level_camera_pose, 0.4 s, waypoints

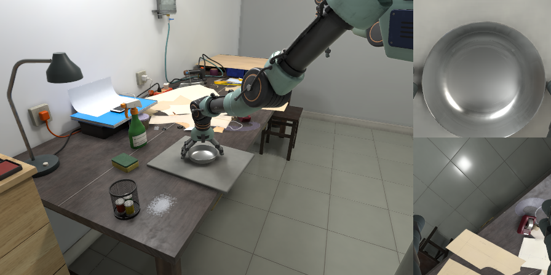R 490 212 1197, 0 100 0, -92 0 -39, 126, tips 0 -75 146, 12 74 147, -12 74 147. L -17 558 911, -2 97 24, 100 0 9, 126, tips 0 82 142, 12 -80 142, -12 -81 143. Camera 594, 0 47 88, 100 0 0
R623553549500600500408500461126t500500500i500500500m500500500 L496639478498597524600500509126t500500500i500500500m500500500

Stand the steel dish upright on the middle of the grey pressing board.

L496632477m500501501
